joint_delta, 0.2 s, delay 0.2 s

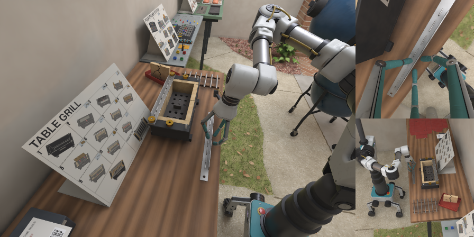R joints 109 38 -107 137 85 -77 -89, 457 -54 891, 13 2 -99, -98 -14 -13, 28, tips 0 -13 200, 21 12 199, -21 12 200. Torso joints 292. Base. Camera 447 443 1462, 22 -68 -70, -94 -34 3

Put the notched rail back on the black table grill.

R490499478500474513505501t500501500i500500500m500500500 T501 B500500500
